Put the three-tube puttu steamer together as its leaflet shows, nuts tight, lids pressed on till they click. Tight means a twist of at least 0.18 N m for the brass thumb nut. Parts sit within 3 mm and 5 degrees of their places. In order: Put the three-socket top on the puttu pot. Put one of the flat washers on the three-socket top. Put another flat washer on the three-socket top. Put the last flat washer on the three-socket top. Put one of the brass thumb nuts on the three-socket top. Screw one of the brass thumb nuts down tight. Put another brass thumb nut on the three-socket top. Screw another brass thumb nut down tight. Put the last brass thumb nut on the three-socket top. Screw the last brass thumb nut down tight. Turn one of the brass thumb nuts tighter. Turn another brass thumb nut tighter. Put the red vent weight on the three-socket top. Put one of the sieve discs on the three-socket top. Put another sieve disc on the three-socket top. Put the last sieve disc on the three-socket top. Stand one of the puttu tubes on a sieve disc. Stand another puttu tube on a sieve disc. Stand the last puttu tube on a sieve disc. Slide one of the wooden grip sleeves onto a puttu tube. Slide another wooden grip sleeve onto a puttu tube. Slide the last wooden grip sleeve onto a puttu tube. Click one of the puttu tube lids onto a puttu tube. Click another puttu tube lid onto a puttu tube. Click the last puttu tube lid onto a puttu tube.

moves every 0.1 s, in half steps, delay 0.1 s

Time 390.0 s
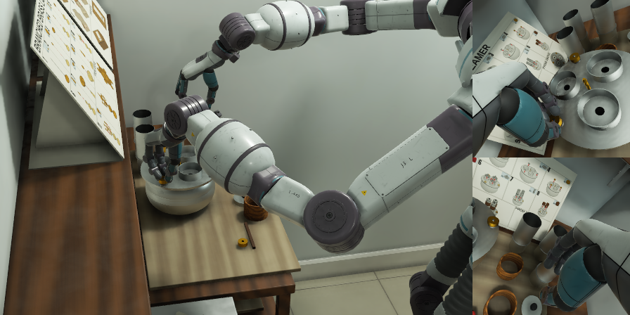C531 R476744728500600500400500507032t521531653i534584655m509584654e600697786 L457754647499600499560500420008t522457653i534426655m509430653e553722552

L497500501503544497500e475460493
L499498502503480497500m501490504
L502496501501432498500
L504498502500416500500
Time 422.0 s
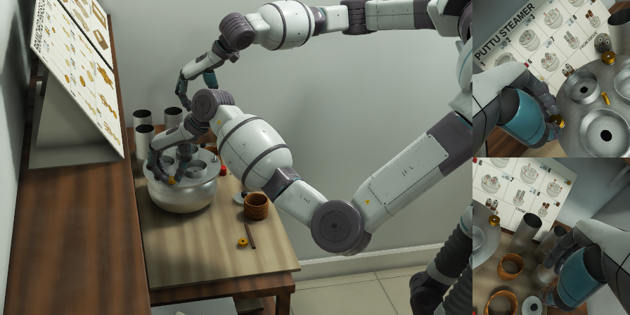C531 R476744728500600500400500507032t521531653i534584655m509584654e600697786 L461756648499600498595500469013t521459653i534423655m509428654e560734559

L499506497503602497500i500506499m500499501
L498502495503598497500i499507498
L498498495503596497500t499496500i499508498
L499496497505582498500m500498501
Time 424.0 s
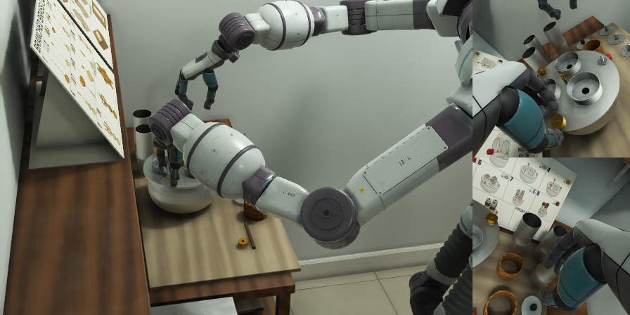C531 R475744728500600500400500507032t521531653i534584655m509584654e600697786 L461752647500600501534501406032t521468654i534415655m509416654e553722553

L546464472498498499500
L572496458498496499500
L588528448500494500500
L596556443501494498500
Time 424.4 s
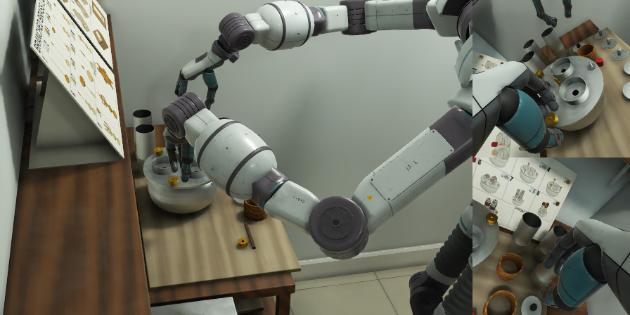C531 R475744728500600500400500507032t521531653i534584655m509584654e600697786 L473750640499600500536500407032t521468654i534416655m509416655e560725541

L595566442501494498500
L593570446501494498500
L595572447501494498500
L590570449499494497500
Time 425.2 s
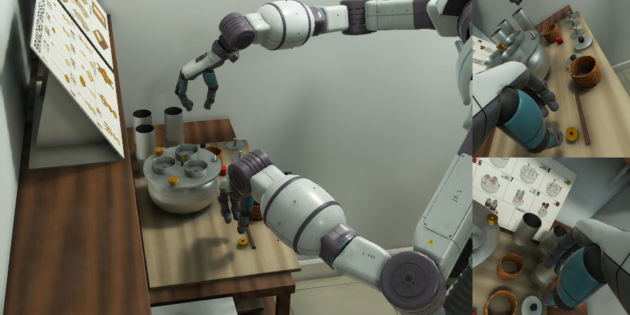C531 R475744728500600500400500507032t521531653i534584655m509584654e600697786 L506776620500600500543500410031t521468654i534416655m509416655e592735514

L518534490
L504520495
L501508498
hold
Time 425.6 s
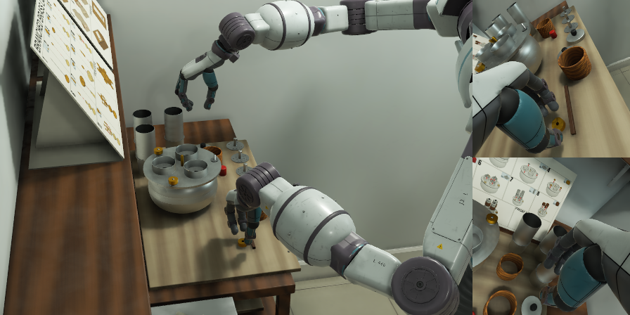C531 R475744728500600500400500507032t521531653i534584655m509584654e600697786 L509781619500600500544500410031t521468654i534416655m509416655e595736512

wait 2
L499514502
L498528504
L500534504
L501528503
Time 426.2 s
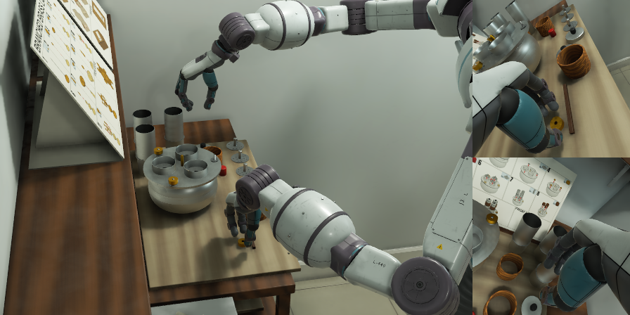C531 R475744728500600500400500507032t521531653i534584655m509584654e600697786 L509784619500600500544500410031t521468654i534416655m509416655e596737513

hold
L500506500
hold
hold
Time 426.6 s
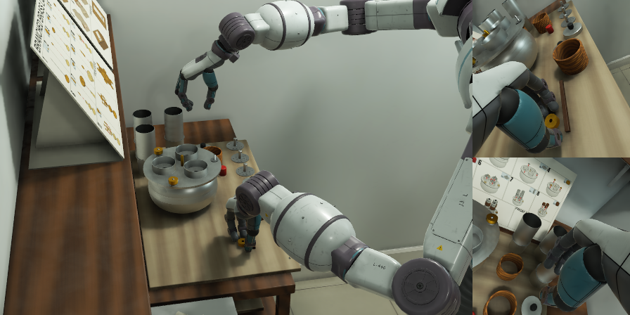C531 R475744728500600500400500507032t521531653i534584655m509584654e600697786 L509787619500600500544500410031t521468654i534416655m509416655e596738514

Lt500495500i500503500m500504500
Lt500494500i500505500m500505500
Lt500493500i500505500m500505500
Lt500493499i500505500m500505500
Lt500493499i500505500m500505500
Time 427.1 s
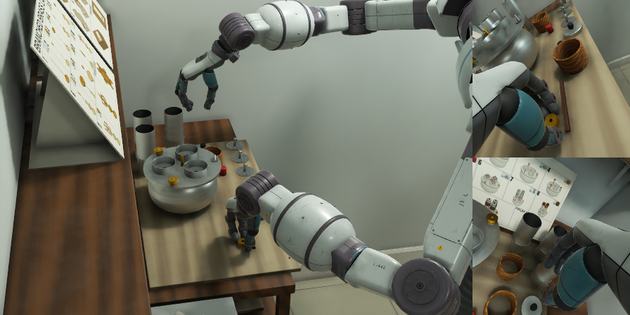C531 R475744728500600500400500507032t521531653i534584655m509584654e600697786 L509787619500600500544500410022t521464654i534421655m509421655e596738514

Lt500494499i500505500m500505500
Lt500499500i500505500m500500499
Lt500497499i500501500m500502499
Lt501493498i499501499m500504498
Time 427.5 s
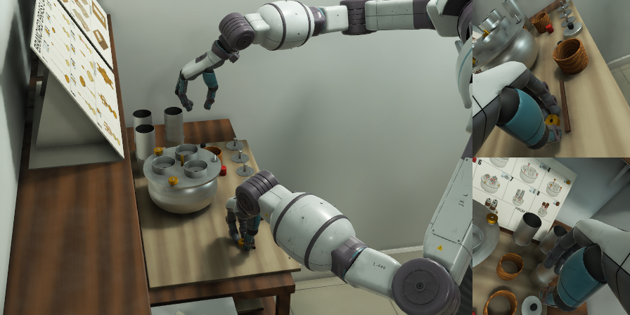C531 R475744728500600500400500507032t521531653i534584655m509584654e600697786 L509787619500600500544500410017t521462654i534426655m509423655e596738514

Lt501489497i499503498m500505498
R498492508 L499494502t501489497m500505498
R495476520 L499478502i499504499
R493460534 L497458507500496500500
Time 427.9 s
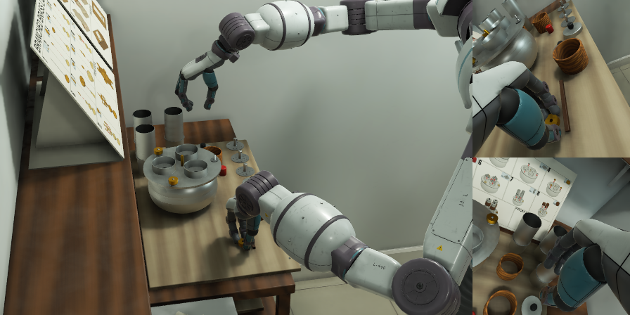C531 R475743729500600500400500507032t521531653i534584655m509584654e600696787 L509786619500600500544500410016t521461653i534425654m509424654e596738513

R493448545 L495442515500492500500
R493444549 L492432532500484500500
R490446546 L484424550500470500500
R492456536 L477426569500458500500
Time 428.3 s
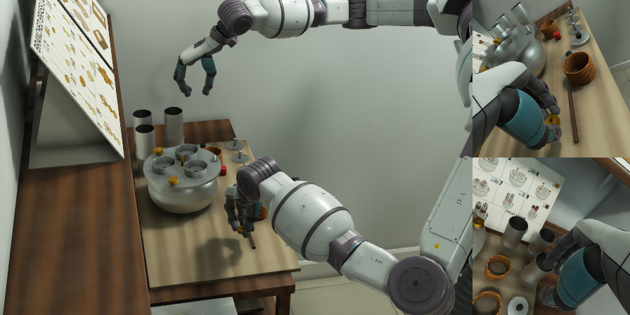C531 R474732738500600500400500507032t521531653i534584655m509584654e601691789 L507774624500600500551500414015t521461653i533425655m509424654e591737517

R494468528 L473434582498452499500
R495478520 L469438591500450500500
L467444595500450500500
L469448596499450502500
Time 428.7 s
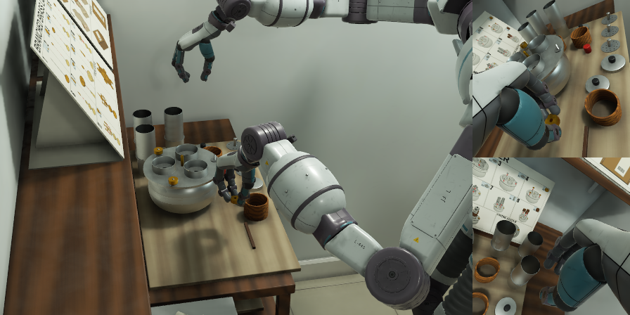C531 R473726743500600500400500507032t521531653i534584655m509584654e602689790 L502761640501600501576500435015t521461653i533425655m509424654e581743536

L468448598497452501500
L468448598497452501500
L468450598497450501500
L471460597499452502500e449490631
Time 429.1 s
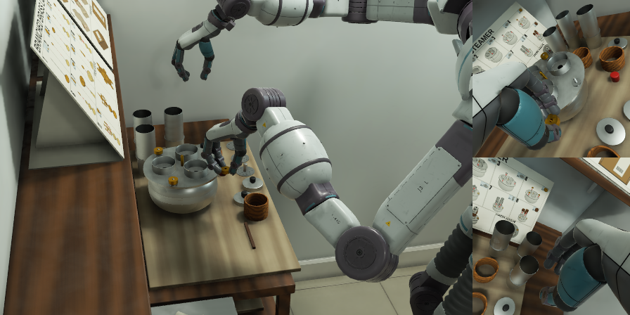C531 R473726743500600500400500507032t521531653i534584655m509584654e602689790 L496751659501600501593499464015t521461653i533425655m509424654e570745562

L472470595499456502500e443470610
L475492579497466503500e445458572
L480516557497480503500e458458534
L489534533499492502500e480476506
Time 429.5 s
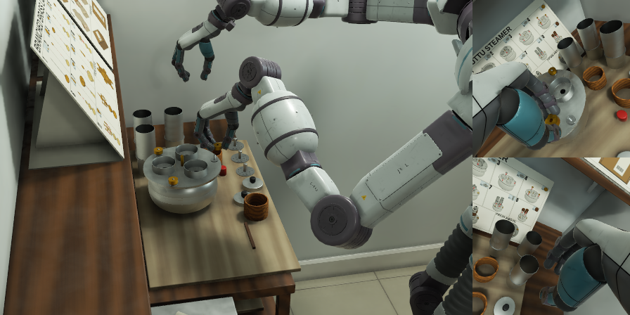C531 R473726743500600500400500507032t521531653i534584655m509584654e602689790 L490746677501600500600499491015t521460653i533425655m509424654e560739579

L495532511e495496496
L499522502e502504495
hold
hold
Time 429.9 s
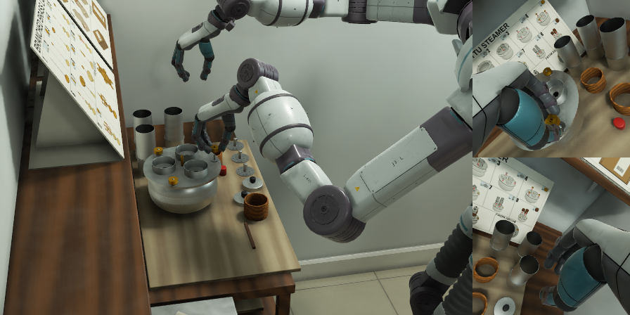C531 R473727743500600500400500507032t521531653i534584655m509584654e602689790 L489752679500600500600500493015t521460653i533425655m509424654e560738578

hold
hold
hold
hold
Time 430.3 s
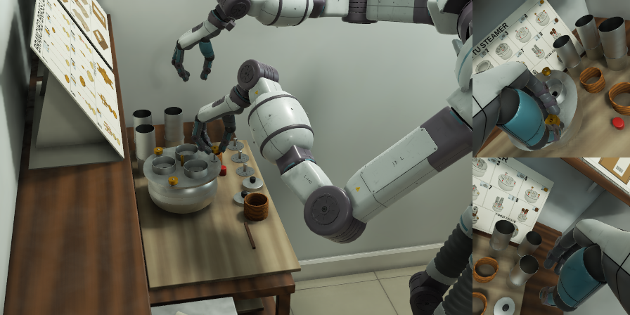C531 R473726743500600500400500507032t521531653i534584655m509584654e602689790 L489752679500600500600500493015t521460653i533425655m509424654e560738578

hold
R501500498
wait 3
L499506497
L497512497
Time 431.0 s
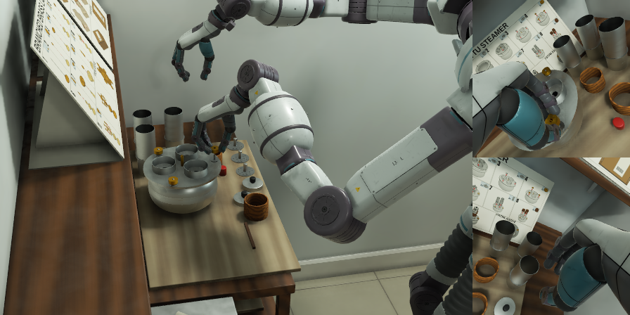C531 R473726742500600500400500507032t521531653i534584655m509584654e602689790 L489752679500600500600500493015t521460653i533425655m509424654e560738578

L499516497
L500512500
L500506500
hold
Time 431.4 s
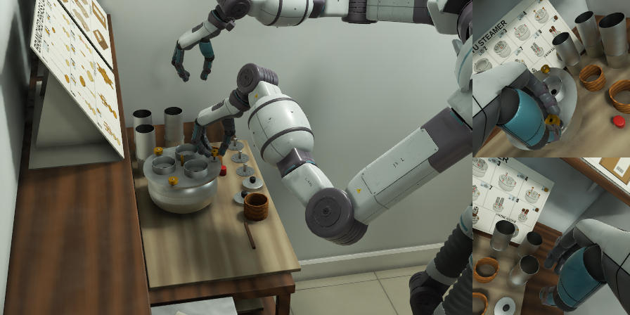C531 R473726742500600500400500507032t521531653i534584655m509584654e602689790 L489755679500600500600500493015t521460653i533425655m509424654e561739577

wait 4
L499500502
hold
hold
hold
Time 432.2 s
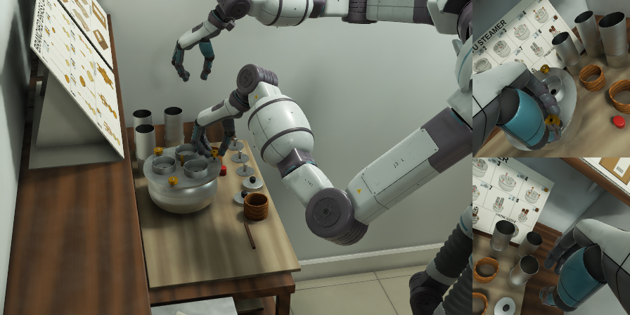C531 R473726742500600500400500507032t521531653i534584655m509584654e602689790 L489755679500600500600500493015t521461653i533425655m509424654e561739577

L500508500
L500514500500506500500
L500514500500540500500
L498506499500578500500
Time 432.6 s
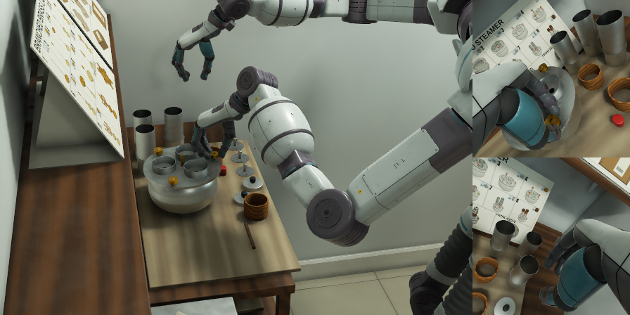C531 R473726743500600500400500507032t521531653i534584655m509584654e602689790 L489757679500600500599500483015t521461653i533425655m509424654e561739575

L499502497501600498500
R498500499 L498502495503604499500e478454424
L497502497503602497500t499491498m499504499
L499502497503598497500
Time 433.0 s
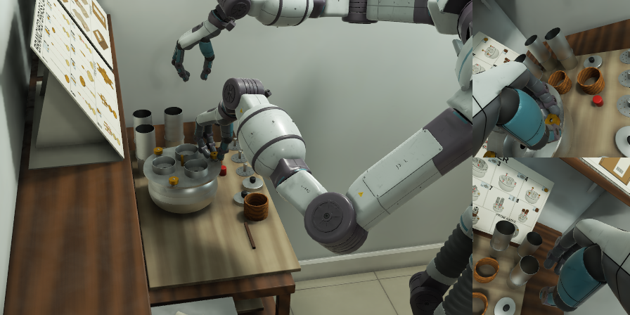C531 R473726742500600500400500507032t521531653i534584655m509584654e602689790 L489757679499600499565499424015t522461653i533425655m509424654e556731561

L499502497503596497500
L497502497503596497500
L496504498502598496500
L498504499501600498500
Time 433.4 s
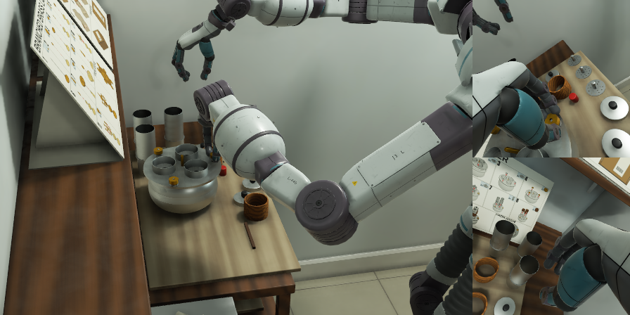C531 R473726743500600500400500507032t521531653i534584655m509584654e602689790 L489757679499600500503500400015t521460653i533425655m508424655e550722562

L498502499501580498500
L497502501501542498500i500506498
L500502500499512497500
hold
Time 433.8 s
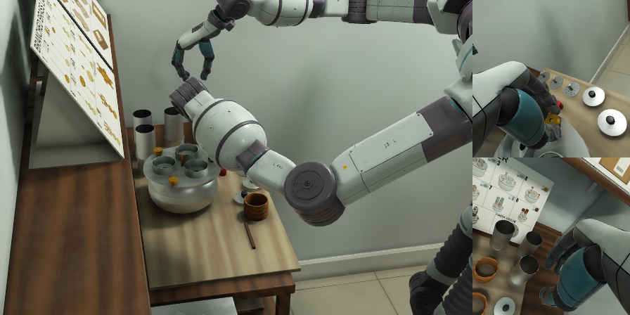C531 R473726743500600500400500507032t521531653i534584655m509584654e601689790 L489757679500600501468500405015t521460653i534426654m508424655e546718569

hold
Lt500494498i499503499m500503499
Lt500498500i500501500m500501500
L498496499500496500500t500501500i500499500m500499500
L498490499500488500500
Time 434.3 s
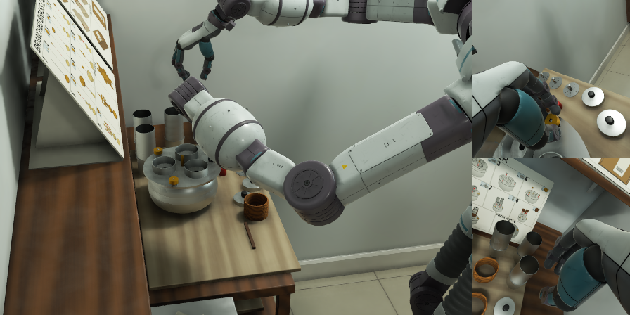C531 R473726743500600500400500507032t521531653i534584655m509584654e602689790 L489756679500600500469500405017t521461654i535425655m508424655e546718569

L499482497500464500500i500499500m500499500
L500476496500444500500t500501500i500499500m500499500
L501482494500454500500t500503500i500497500m500497500
Lt500504500i500495500m500496500
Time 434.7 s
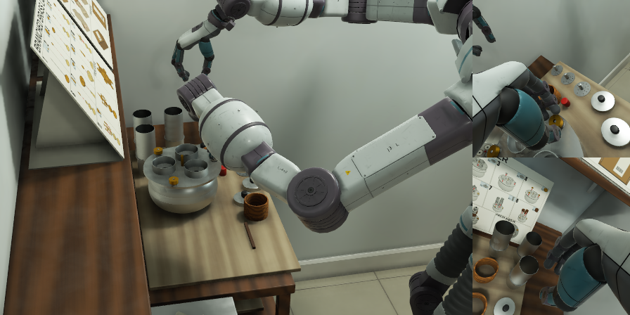C531 R473726742500600500400500507032t521531653i534584655m509584654e602689790 L489753678500600500497500400020t521463653i535423655m508422655e548719563

Li499496500
Lt501502500m501498500
L499500502
hold
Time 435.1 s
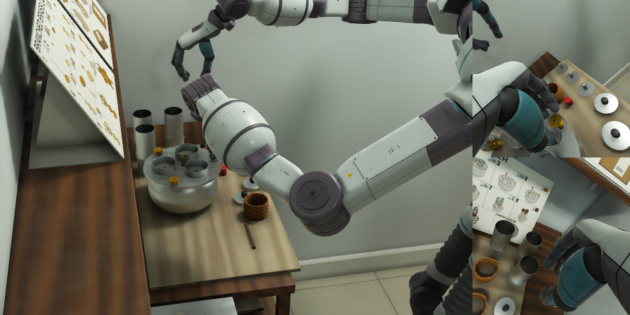C531 R472726743500600500400500507032t521531653i534584655m509584654e602689790 L489753678500600500499500400027t521466653i534419655m509418655e548720562

L502498501500494500500t500497500i500502500m500503500
L503502499500462500500t500494500i500505500m500506500e521528488
L503502499499428502500i500505500m500506500
L504502500499408502500t500495500i500505500m500505500
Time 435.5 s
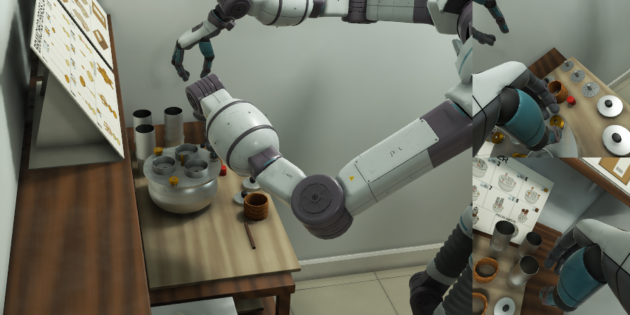C531 R473726743500600500400500507032t521531653i534584655m509584654e602689790 L489753678501600499523499403017t521461653i534423655m509423655e552724560

L502498501499404502500t500497499i500502499m500502499
L505500504499404502500t501487496i499506498m499507497
L503502503499398502500t500499500i500501500m500501500
L502500505499390502500t500499500m500501500
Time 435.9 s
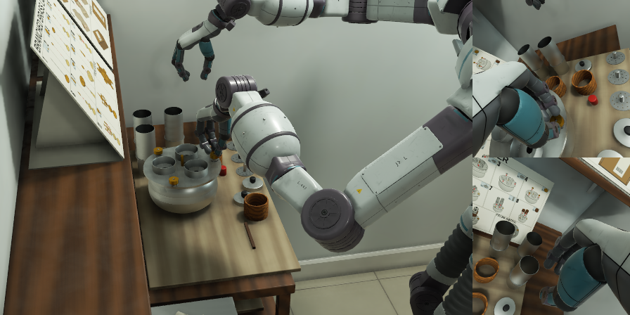C531 R473726742500600500400500507032t521531653i534584655m509584654e602689790 L489753678501600500579499438003t522452651i533428653m509429653e557731562

L502506505498384504500t501493498i499504499m500504499
L504508506497390503500t500503501i500500501m500499500
L503512503497466503500i500499501
L500514500497556503500i501497501
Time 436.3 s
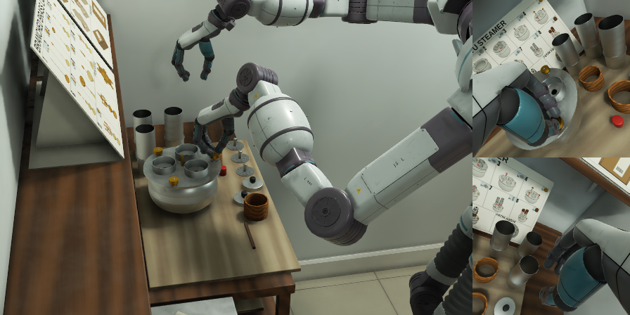C531 R473726743500600500400500507032t521531653i534584655m509584654e601689790 L490753680501600501600499495005t522455652i533430654m509428654e560738577

L497514492497608501500i501496501
L498514490498616499500i502494502m500499501
L496514494501610498500i501494502
L495516496501602498500
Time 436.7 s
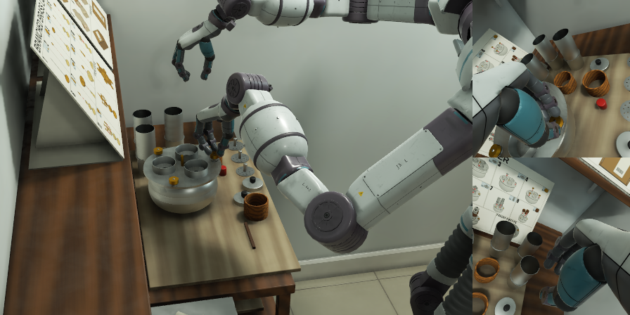C531 R473726742500600500400500507032t521531653i534584655m509584654e602689790 L489753678499600499570500428009t522457653i534428654m509427654e557731561

L496516498500598496500
L496512498500596496500i501495502
L496510498500596496500e461454524
Re501492503 L496506498501574498500i502494502e468464527
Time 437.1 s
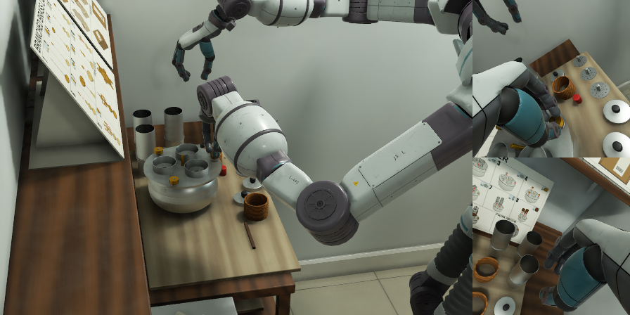C531 R473726742500600500400500507032t521531653i534584655m509584654e602689790 L489753678499600500510500401010t522457653i533428654m509427655e550722561

L498502499499510497500
L502500501499448497500
L506498501498414499500e529532471
L506498501499406502500i500496501
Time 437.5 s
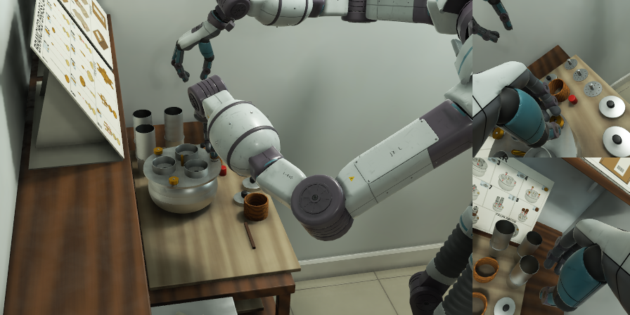C531 R473726743500600500400500507032t521531653i534584655m509584654e602688790 L489753678501600499528499404012t522458653i535423656m509427655e551722559

L504498502499404502500i499503499
L501500503499402502500
L502502505499398502500i499503499
L504504506499390502500
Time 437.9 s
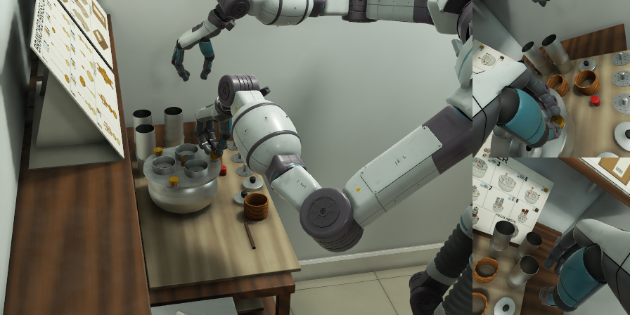C531 R473726743500600500400500507032t521531653i534584655m509584654e602688790 L489753678502600500582499443011t522458653i534426655m509427655e556730562

L502506505498382504500
L502510505497412503500
L501512503497500503500
L499512497497578503500e491474428
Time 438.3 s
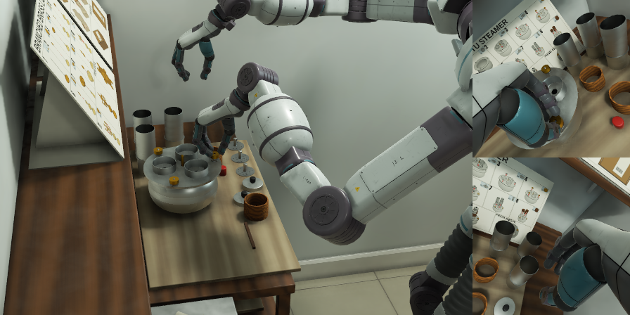C531 R473726743500600500400500507032t521531653i534584655m509584654e601688790 L490754680501600501599499489011t522458653i533426655m509425655e559737574

L498508490497610501500e483456402
L500506491501612498500i500501500
L498508495501604498500t499499500
L496508498503598497500
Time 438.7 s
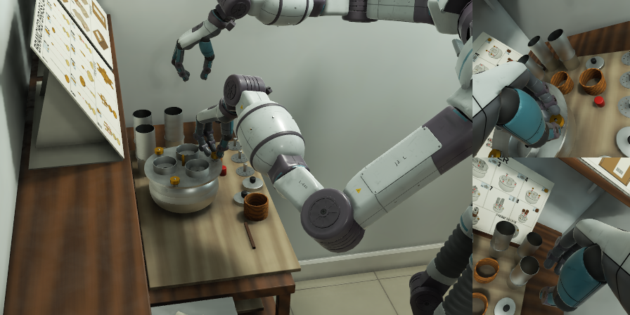C531 R473726742500600500400500507032t521531653i534584655m509584654e602688790 L489754678499600499566500425012t522458653i534424655m509426655e554727559

L496506498502594496500i500504499
L497504497502592496500
L497500497501592498500i500504499e464454525
L497498497501566498500t501499500
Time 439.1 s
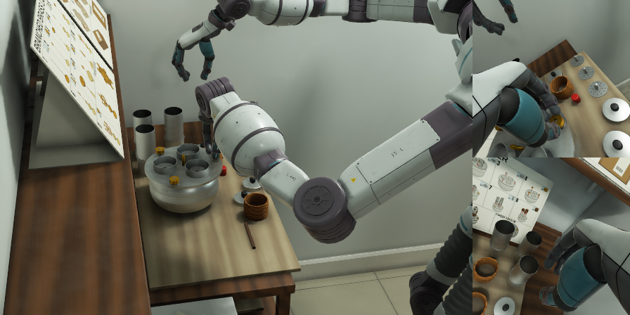C531 R473726743500600500400500507032t521531653i534584655m509584654e602688790 L489754678499600499508500400011t521458653i534425655m509426655e549719560

L497494497501502498500e499500502
L503494499499442497500i499503499
L505494498501412498500
L504494500502408501500
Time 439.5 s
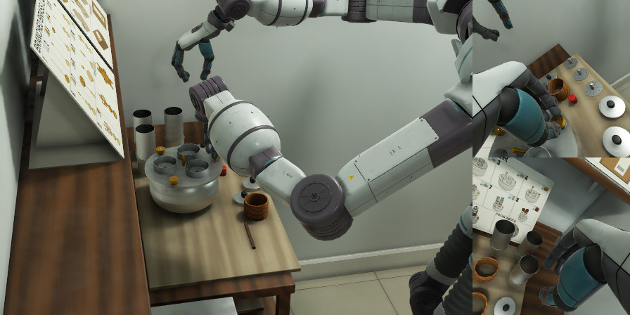C531 R473726743500600500400500507032t521531653i534584655m509584654e601688790 L489753678501600499530499405009t522457653i533429654m509426655e550721557

L504500502501408503500i500499501
L502502505499404502500i500498501
L501500507499398502500
L502502505497392501500i500499500
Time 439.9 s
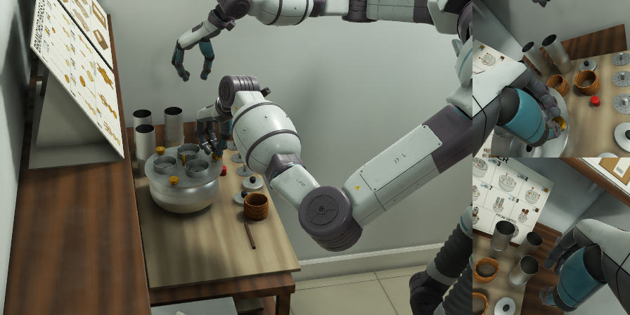C531 R473726743500600500400500507032t521531653i534584655m509584654e602688790 L489753678501600501583499444009t522457653i533428655m509426655e555728561

L504506506497382501500
L502508505497392503500
L502506505497434503500e504514568
hold
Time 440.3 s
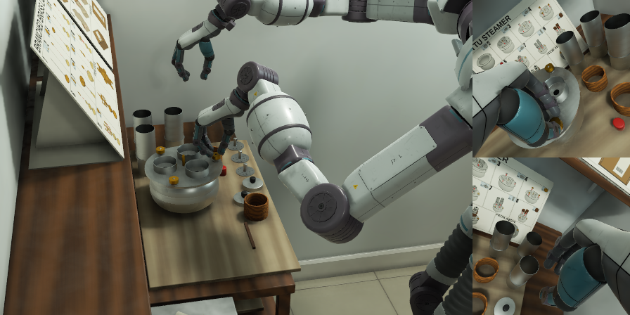C531 R473726743500600500400500507032t521531653i534584655m509584654e602688790 L490754679501600502600499507009t521457653i533427655m509426655e557736578

Lt500501500
hold
hold
hold
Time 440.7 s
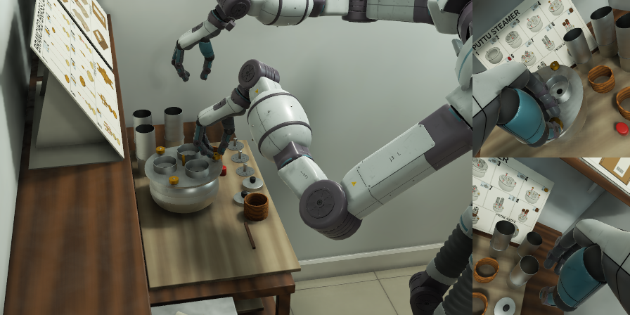C531 R473726742500600500400500507032t521531653i534584655m509584654e602688790 L490754679500600501600500509010t522457653i533427655m509426655e557735578

hold
L500504500
L500504500t499501500
hold
hold
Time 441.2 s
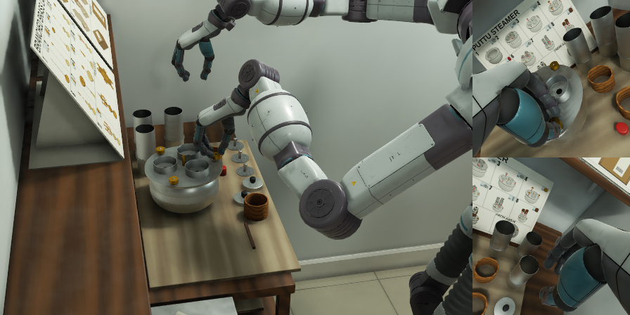C531 R473726743500600500400500507032t521531653i534584655m509584654e602688790 L490754679500600500600500509010t521457653i533427655m509426655e557735578

L503508497500550500500
L507512494500598500500
L505512489500618500500e493464385
L502510490503612499500e488456406
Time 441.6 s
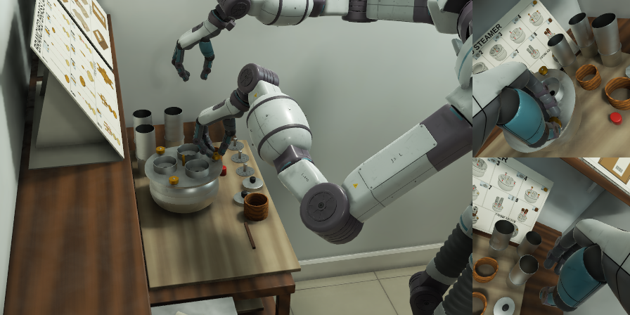C531 R473726743500600500400500507032t521531653i534584655m509584654e602688790 L490755679500600499595500467009t522456653i533427655m509425655e556731565

L497510492503606497500m500502499
L496510494503598497500m500503499
L494510493503594497500t497503501
L494508495503592497500m500503499
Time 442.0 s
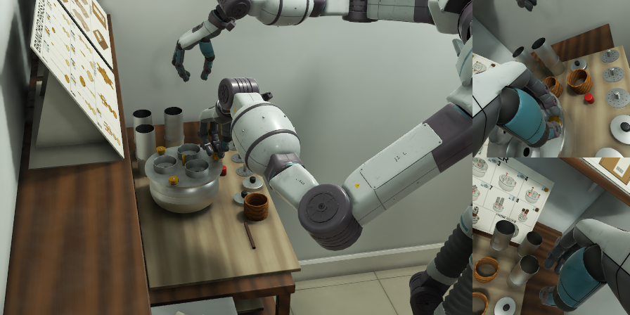C531 R473726743500600500400500507032t521531653i534584655m509584654e602688790 L491755678499600498550499413010t523456653i533427655m509425655e551721556

L494504495502592496500t496503501e468458518
L493502497501580498500t496504501m500504499e470468532
L495498498501520498500e507522523
L498496499501454498500e547576513
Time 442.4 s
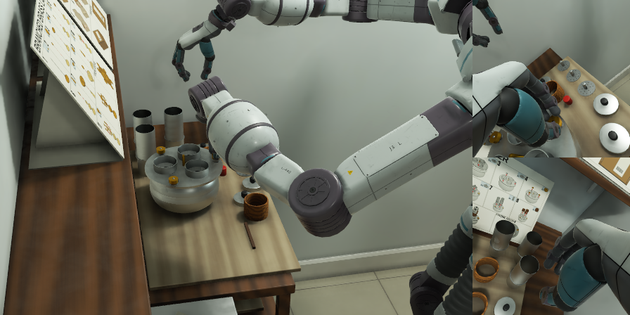C531 R473726743500600500400500507032t521531653i534584655m509584654e602688790 L490754678499600499495499400012t520459654i534426655m509426655e547717560

L503494497501412498500t500499500m500501499e556582497
L503494497500402500500t502498499
L503496499499400502500
L503500503499396502500
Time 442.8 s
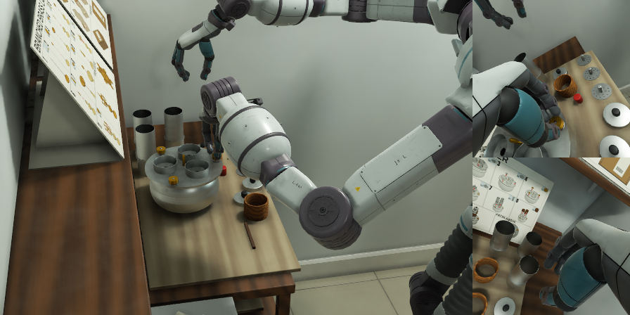C531 R473726742500600500400500507032t521531653i534584655m509584654e602688790 L490753678501600500550499413011t520458653i533427655m509427654e556730560

L504502506499392502500m500499500
L504502506498386504500m500499501
L502506505497378503500m500499501
L503512503497418503500m500499501
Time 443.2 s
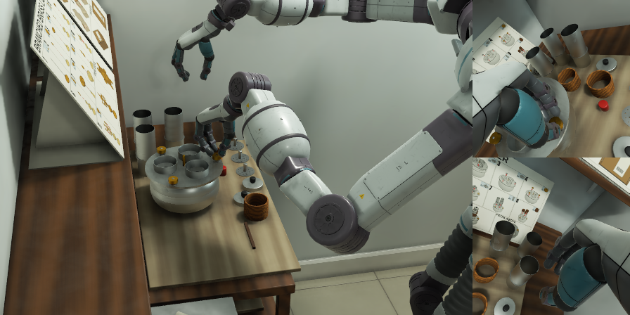C531 R473726743500600500400500507032t521531653i534584655m509584654e602688790 L490753678501600501596499471010t521458653i533427655m509427654e561739574

L504516502497510503500
L502518496497586501500
L500516491498614499500m500498502
L499514493501614498500m500496503
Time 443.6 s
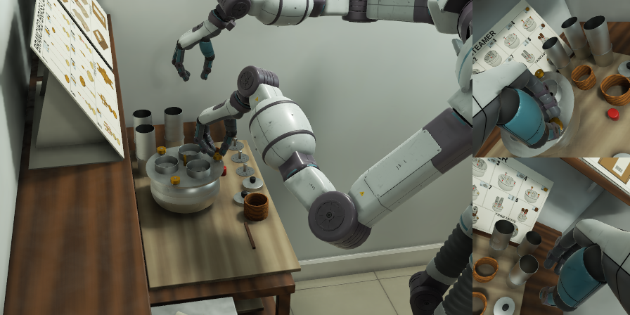C531 R473726743500600500400500507032t521531653i534584655m509584654e602688790 L491754678500600499591500460009t522457653i533427655m509430652e560736567

L499514497502606496500
L496514498502600496500t500496499i500502499m500497502
L496512498502596496500t500495499i500504499m500497502
L496508498503594497500
